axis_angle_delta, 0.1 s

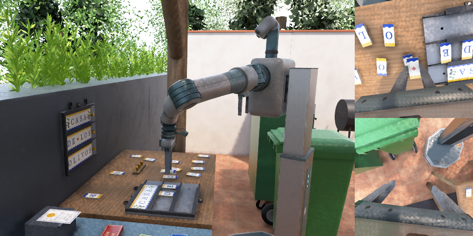R 345 -414 1036, 0 0 -100, 0 100 0, 128. L 395 444 851, 0 0 -100, -42 91 0, 37. Base. Camera -401 1556 1367, 55 -82 -18, -83 -56 1

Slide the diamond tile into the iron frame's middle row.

right position: 0.0 0.0 0.0
left position: -4.0 2.9 -0.8; rotation: -0.02 0.08 1.00 0.5; gripper: 2.7
base: 0.0 0.0 0.0
